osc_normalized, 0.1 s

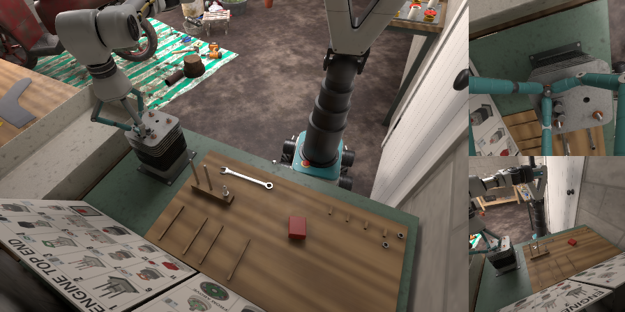R 524 -534 148, 0 0 -100, -56 83 0, 14, tips 0 -13 168, 11 6 168, -12 7 168. Base. Camera 905 -74 662, -57 -25 -78, -32 94 -7

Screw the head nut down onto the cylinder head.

[-0.001, 0.007, 0.002, 0.007, 0.004, -0.229, 0.93, 0.000, 0.008, -0.001, -0.009, -0.003, 0.005, 0.013, -0.001, 0.002, 0.000, 0.000, 0.000]
